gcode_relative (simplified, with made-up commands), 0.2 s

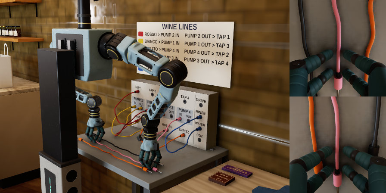R 192 -305 16, 0 0 -100, 100 -4 0, 16, tips 18 -16 131, 19 16 131, -19 16 131, -19 -16 131. L 210 167 17, 0 0 -100, -100 5 0, 15, tips 18 16 131, 19 -15 131, -19 -16 131, -19 15 131. Base. Camera -831 -1365 663, 67 72 -21, 73 -68 1

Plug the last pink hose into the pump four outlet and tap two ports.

T2 G91 G1 X-0.2 Y0.2 Z-0.3 A0.0 B0.0 C0.0 S15.0
